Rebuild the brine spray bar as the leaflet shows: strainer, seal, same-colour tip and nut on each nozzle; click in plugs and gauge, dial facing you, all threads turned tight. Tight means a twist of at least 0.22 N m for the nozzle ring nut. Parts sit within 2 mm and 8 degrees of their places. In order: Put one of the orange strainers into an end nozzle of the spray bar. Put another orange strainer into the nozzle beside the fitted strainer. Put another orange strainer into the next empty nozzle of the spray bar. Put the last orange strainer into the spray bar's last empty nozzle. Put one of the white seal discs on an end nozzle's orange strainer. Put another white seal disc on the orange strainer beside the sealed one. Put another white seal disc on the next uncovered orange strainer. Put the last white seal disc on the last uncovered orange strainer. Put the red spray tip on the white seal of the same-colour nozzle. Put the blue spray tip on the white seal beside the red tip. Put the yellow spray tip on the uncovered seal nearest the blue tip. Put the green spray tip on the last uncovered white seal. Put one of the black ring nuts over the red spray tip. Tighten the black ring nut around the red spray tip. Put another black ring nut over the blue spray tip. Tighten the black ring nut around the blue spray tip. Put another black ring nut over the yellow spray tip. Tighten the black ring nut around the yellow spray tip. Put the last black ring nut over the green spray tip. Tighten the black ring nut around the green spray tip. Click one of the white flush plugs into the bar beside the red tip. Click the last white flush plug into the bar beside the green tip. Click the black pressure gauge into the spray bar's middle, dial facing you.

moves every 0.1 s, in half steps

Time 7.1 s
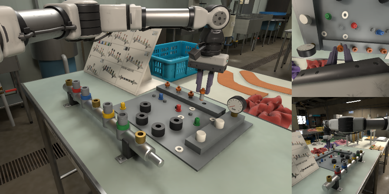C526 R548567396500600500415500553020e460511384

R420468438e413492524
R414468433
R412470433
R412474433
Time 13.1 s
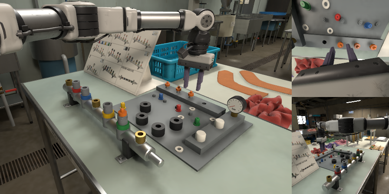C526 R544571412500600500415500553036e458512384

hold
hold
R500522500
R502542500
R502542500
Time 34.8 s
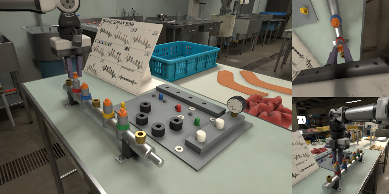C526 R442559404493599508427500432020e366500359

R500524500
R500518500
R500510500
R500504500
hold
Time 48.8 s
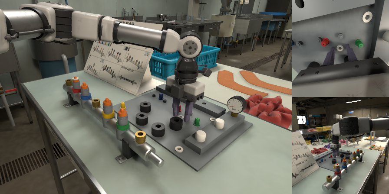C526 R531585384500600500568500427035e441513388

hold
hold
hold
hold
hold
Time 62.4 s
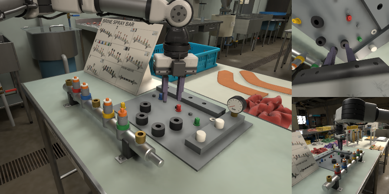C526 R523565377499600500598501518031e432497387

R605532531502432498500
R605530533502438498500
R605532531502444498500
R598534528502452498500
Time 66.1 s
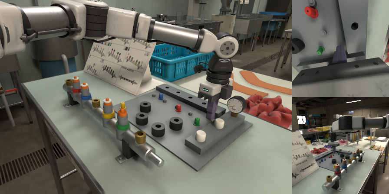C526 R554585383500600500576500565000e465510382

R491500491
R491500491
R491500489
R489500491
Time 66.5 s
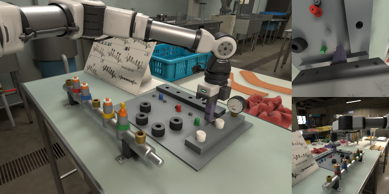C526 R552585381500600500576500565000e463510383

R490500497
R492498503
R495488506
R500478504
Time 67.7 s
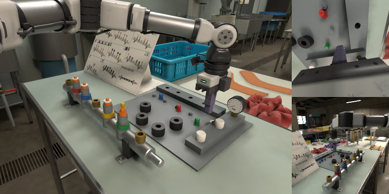C526 R552577381500600500574500567000e462506383

R517480490502482500500
R519494486502482500500
R517508488500488500500
R509516495
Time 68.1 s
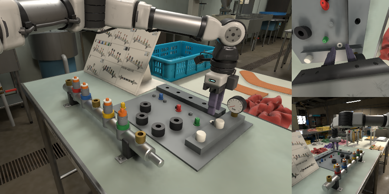C526 R555576379500600500567500574031e465505382

R502514500500498500500
hold
hold
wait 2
R498506496500508500497
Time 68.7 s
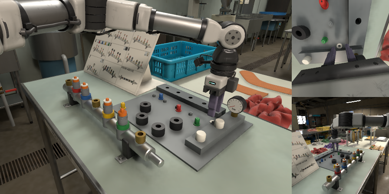C526 R555577379500600500567500575031e465506382

R497514494500514500500
R497530494500512500500
R496540498
R498534500
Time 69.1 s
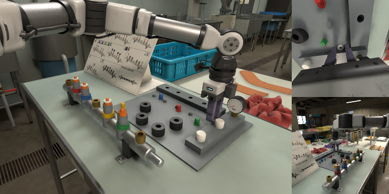C526 R554583378500600500572500570028e465508382

R500518500
R500506500
hold
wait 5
R500502500500500500487
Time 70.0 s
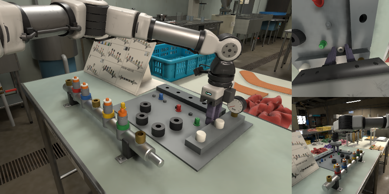C526 R554585378501600500572499570028e465509382

hold
hold
hold
hold
hold
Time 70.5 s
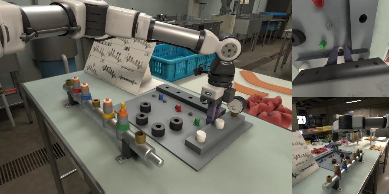C526 R554585378501600500572499570019e465509382

R498492500
R496474500500500502494
R480458494500502500500
R456452482500504500500
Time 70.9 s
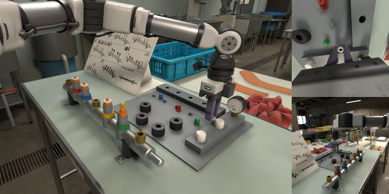C526 R552580377500600501572499569019e464507382

R428454473500508500500
R413456465498510502500
R405460462498510502500
R403460462498512502500e408474513
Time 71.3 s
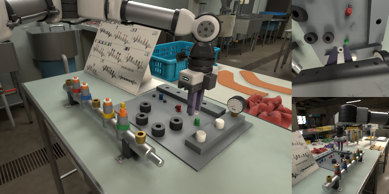C526 R534571370500600500576499564019e448500386

R401460462500512500500e411474507
R401460462500512500500e407474503
R401460462498512502500
R403460462498514502500
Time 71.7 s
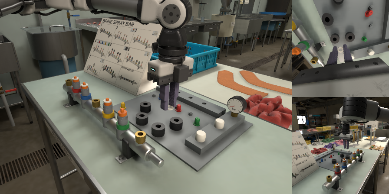C526 R517564363501600501581499558019e430494387

R403460462498514502500
R401460462500512502500
R405462462500510500500
R409466465498508500500
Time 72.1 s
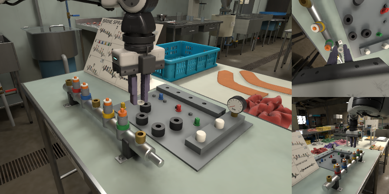C526 R495555355501600501586499551019e411489383

R429478471498506502500e428494479
R454496481e457504488
R479508490
R492508497
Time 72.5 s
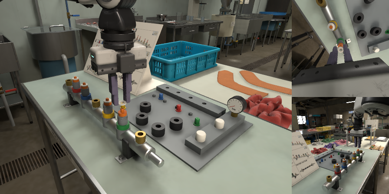C526 R487554352500600500587500549019e401488380

hold
hold
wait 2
R500510500
R500518500
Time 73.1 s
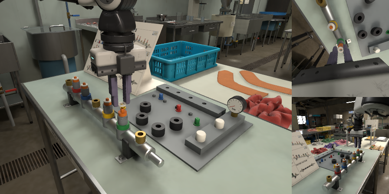C526 R487556352500600500587500549019e401489380

R502522500
R502518500
R500516500
R500512500
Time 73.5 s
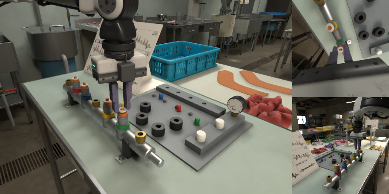C526 R487559352500600500587500549019e402490381

hold
R500502500
hold
hold
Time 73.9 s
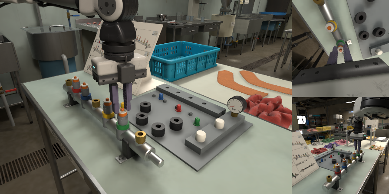C526 R487560352500600500587500549019e402491381

R500500500500500500513
hold
hold
hold
hold
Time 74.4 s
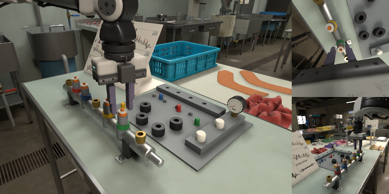C526 R487560352500600500587500549032e402491381

hold
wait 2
R504482504500502500500
R509464511500504500500
R527458529500508500500
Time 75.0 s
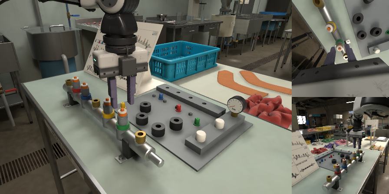C526 R488555353500600500588500547032e402489381

R548468547500512500500
R564488563500514500500
R571508569500516500500
R573526572500520500500e562532522
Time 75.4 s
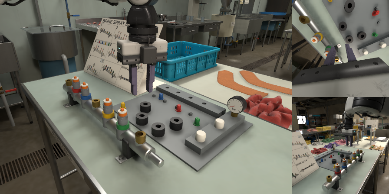C526 R501554366500600500592501538032e411489383

R573536572500522498500
R571546571500522498500
R569550569500520498500
R568552567502520500500
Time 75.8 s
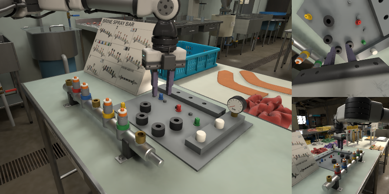C526 R515562380500600499597500524032e423496387

R568554567502520500500
R566554565502518498500
R560556560500514498500
R542550542
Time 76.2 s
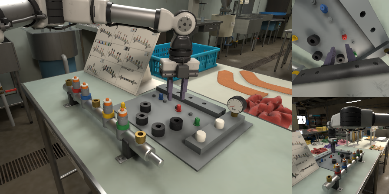C526 R528573392500600499599500513032e437503388

R524542524502504500500
R509524509502502498500
hold
hold
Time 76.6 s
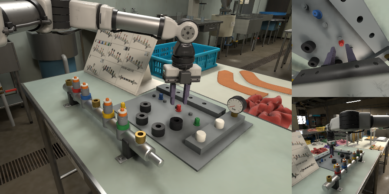C526 R530577394500600500599500512032e440507388

R500500500
hold
hold
R506506501500484500500
R512514501500472500500
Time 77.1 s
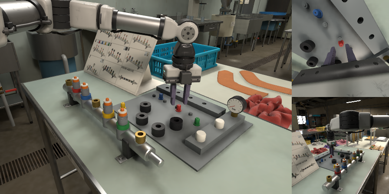C526 R530578394500600500598500518032e440507388

R510526501500476500500
R504534500
R500528500
R500516500
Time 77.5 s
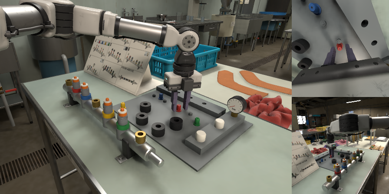C526 R531583394500600500597500526032e442510388

hold
hold
R500500500
hold
hold
R500500500500500500478
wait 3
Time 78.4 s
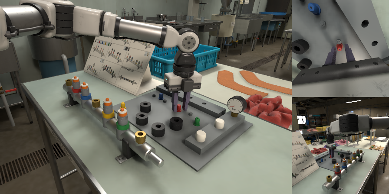C526 R531584395500600500597500525021e442510388

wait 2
R500500500500500500494
hold
R498490500
R496472500
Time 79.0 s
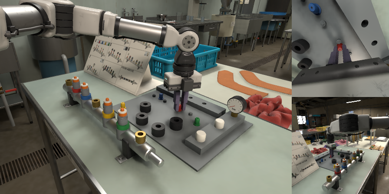C526 R531583394500600500597500525014e442510388

R478458502
R447456505
R417460510
R399462510e398482498
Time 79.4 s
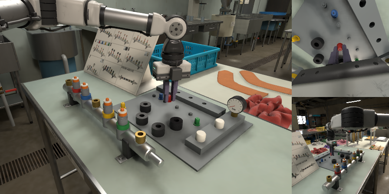C526 R519574396501600500597499525014e432504388

R390466511e394484491
R388466511
R389468509
R391464509
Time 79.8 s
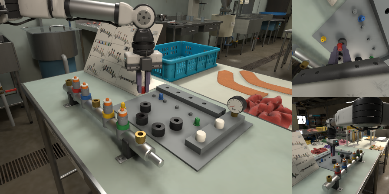C526 R497567398501600501597499525014e410500385

R390466511
R390466511
R390466511
R391466509
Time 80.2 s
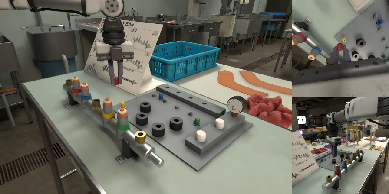C526 R475560400500600501597499525014e390496377

R388466511
R391466509e416492437
R392468511
R397472510
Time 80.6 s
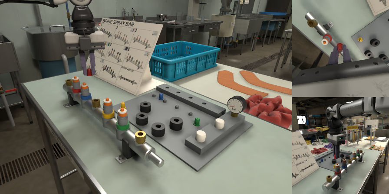C526 R453554402500600501597499525014e373494364

R415482508
R445500505
R476510504
R492508501
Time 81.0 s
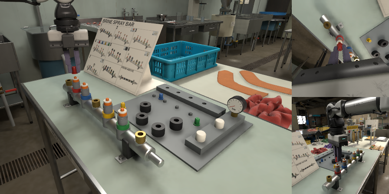C526 R443553403500600500597500525014e365494357

hold
hold
hold
hold
R500510502
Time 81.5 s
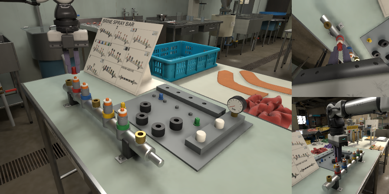C526 R443553403500600500597500525014e365494356

R500518502
R500522500
R500516500
R500510500
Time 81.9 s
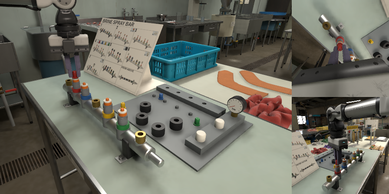C526 R443557403500600500597500525014e365495357

R500508500
hold
hold
hold
R500500500498500500518
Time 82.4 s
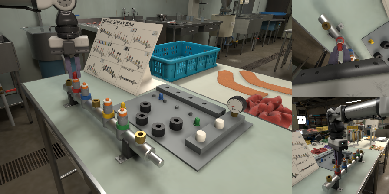C526 R443558403500600500597500525014e365496357

hold
hold
hold
hold
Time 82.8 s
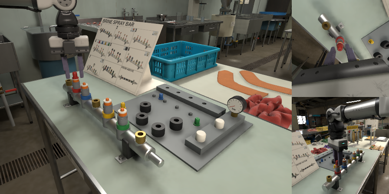C526 R443558403500600500597500525032e365496357

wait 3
R500480500500502500500
R504462500500506500500
R522458504500518500500
R545472509500534500500
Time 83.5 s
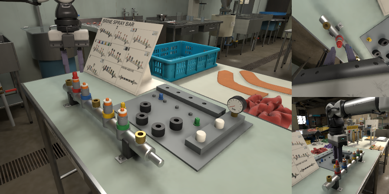C526 R444552403500600500598500520032e366493358

R573496515500554500500
R591518519500570498500
R597532520500580498500
R595534519500586498500
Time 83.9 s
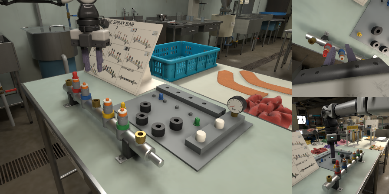C526 R458553406500600500598500483032e378496369

R591532517500588500500
R589530517500588500500
R587532515500588498500
R585532516500588498500
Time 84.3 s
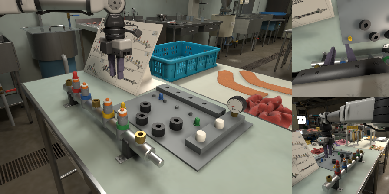C526 R479560410500600499565500424032e394501379

R587532517500588498500
R589532517500586498500e583528530
R593532517500586498500e588532527
R597534520500584498500
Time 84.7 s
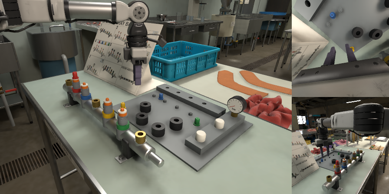C526 R497567414500600499510499401032e411506386

R597536520500578498500
R591540517500568498500
R565538513502546500500
R537534508502522500500
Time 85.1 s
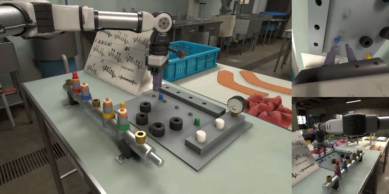C526 R514575417500600499464499407032e429511388

R516522504
R504508502500502498500
R500500500
hold
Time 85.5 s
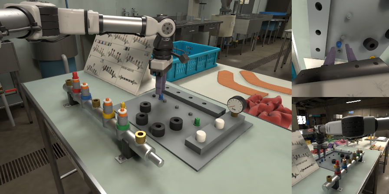C526 R516577417500600500461500408032e431512388

hold
hold
R504506502500506500500
R507514507500514500500
R508526505500512500500
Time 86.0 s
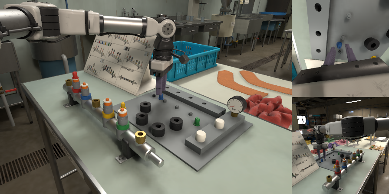C526 R517578418500600500457500410032e431513388

R502534502
R500528500
R500514502
R500504500
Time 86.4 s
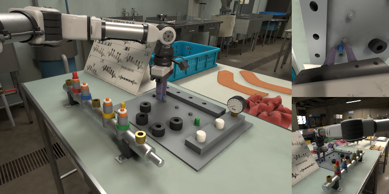C526 R517583418500600500455500411032e432515388

hold
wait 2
R500500500500500500477
hold
hold
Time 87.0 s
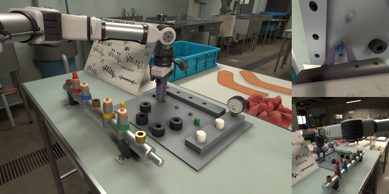C526 R517584418500600500455500411032e432515388

hold
hold
hold
R494490497
R482472494500500500494
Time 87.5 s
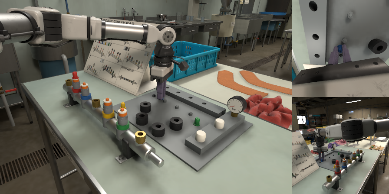C526 R517583418500600500455500411014e432515388

R459456484
R431450471
R409452461
R402452458498500500504
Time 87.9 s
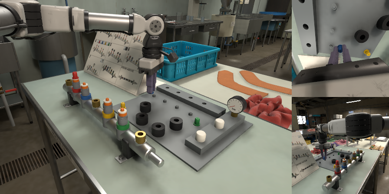C526 R507575414500600501455501411014e418510387

R402454456
R402454456
R402454456e399476462
R400452458e404480456
